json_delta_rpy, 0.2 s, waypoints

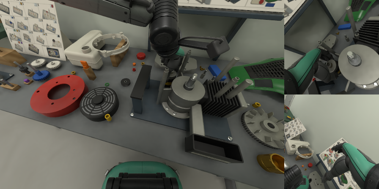R 471 -114 458, 45 21 -87, 79 37 49, 96, tips 15 -12 123, 21 106 124, 4 106 125, -13 107 122, -28 104 102. L 502 -107 104, -2 1 -100, -82 58 2, 43, tips 15 -16 125, 23 -75 125, 6 -74 125, -10 -43 56, -22 -41 51. Base. Head 0 35. Camera 224 0 361, 58 0 -81, 0 -100 0

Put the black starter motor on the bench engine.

{"right": {"position": {"x": -0.6, "y": -0.1, "z": 0.1}, "thumb": {"thumb_x": -0.1, "thumb_y": 0.1, "thumb_z": 0.0}, "index": {"index_x": 0.0, "index_y": -0.1, "index_z": 0.0}, "middle": {"middle_x": 0.0, "middle_y": -0.1, "middle_z": 0.0}, "ring": {"ring_x": 0.0, "ring_y": -0.1, "ring_z": 0.0}, "little": {"little_x": 0.0, "little_y": -0.1, "little_z": 0.0}}, "left": {"position": {"x": -0.8, "y": -0.3, "z": -0.2}, "rotation": {"roll": 0.0, "pitch": -0.2, "yaw": 0.2}, "grip": 0.47, "thumb": {"thumb_x": 0.0, "thumb_y": 0.9, "thumb_z": 0.0}, "index": {"index_x": 0.0, "index_y": -1.9, "index_z": 0.0}, "middle": {"middle_x": 0.0, "middle_y": -1.9, "middle_z": 0.0}, "ring": {"ring_x": -0.2, "ring_y": 0.2, "ring_z": 0.0}, "little": {"little_x": 0.6, "little_y": 0.8, "little_z": 0.8}}, "base": {"forward": 0.1, "left": 0.1, "turn_left": 0.0}, "head": {"pan": 0.1, "tilt": 0.0}}
